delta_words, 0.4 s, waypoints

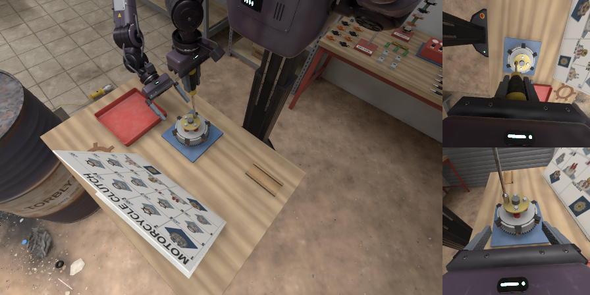R -150 603 490, 64 54 -55, -66 0 -75, 110. L -69 436 447, -1 100 1, -63 0 -77, 29. Base. Camera 1539, 4 88 47, 100 -4 0

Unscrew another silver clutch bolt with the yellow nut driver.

R right 0 L left 1 away 1 ccw 54 close 29 B500500500
